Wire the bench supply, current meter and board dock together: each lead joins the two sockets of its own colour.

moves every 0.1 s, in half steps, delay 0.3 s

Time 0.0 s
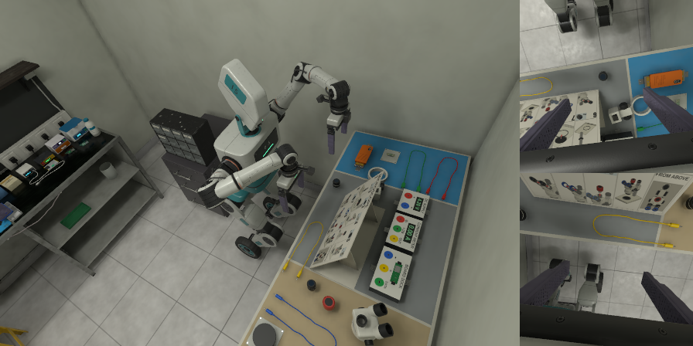C547 R490748434500600500447500415128e421693409 L544727488500600500552500585128e518677556

hold
R500496500 L500496500
R500486500e500486500 L500486500e500486500
R500472500e500472500 L500474500e500470500
R500462500e500460500 L500462500e500460500
R500452500e501456502 L500452500e499458498
R500448500e501456502 L500448500e499458496
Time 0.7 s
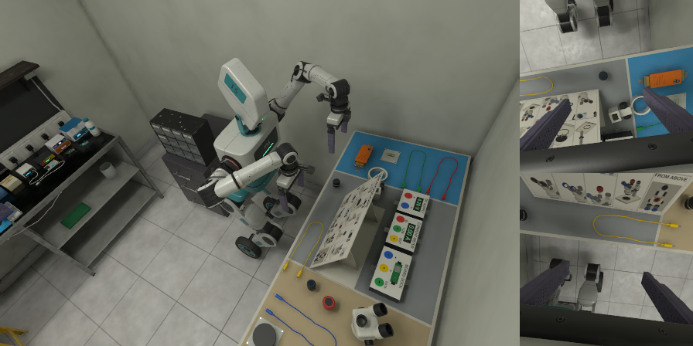C547 R490747434500600500447500415128e421692409 L544726488500600500552500585128e518676556

R500454500e500458500 L500454500e499460498
R500458500e500458500 L500456500e500460500
R500462500e500460500 L500462500e501460502
R500462500e500460500 L500462500e500460500
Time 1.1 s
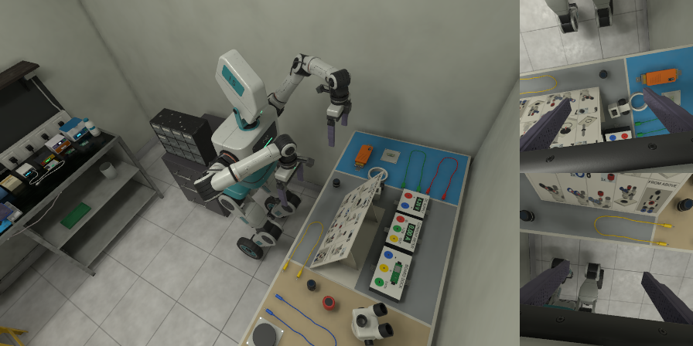C547 R490735434500600500447500415128e421683409 L544714488500600500552500585128e517667555

R500462500e500460500 L500460500e500460500
R500460500e500460500 L500460500e500460500
R500460500e500460500 L500460500e500460500
R500460500e500460500 L500460500e500460500
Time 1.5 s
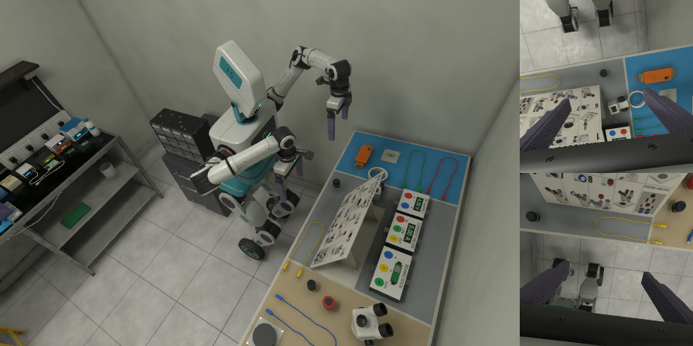C547 R490728434500600500447500415128e421674409 L544707488500600500552500585128e517659555

R500460500e500460500 L500462500e500460500
R500462500e500462500 L500462500e500460500
R500468500e499462498 L500466500e501460502
R500478500e499468496 L500478500e502464506
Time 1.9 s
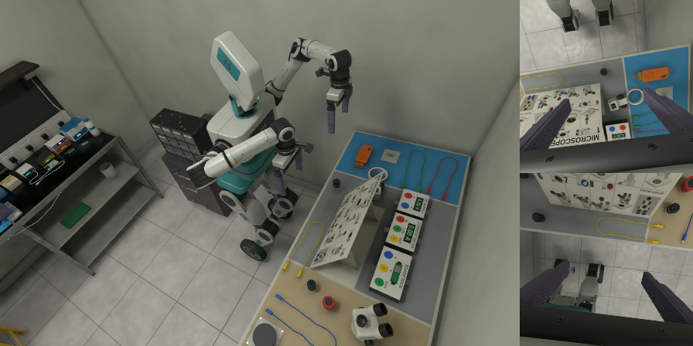C547 R490719434500600500447500415128e421665409 L544698488500600500552500585128e517650555

hold
hold
hold
R500498500
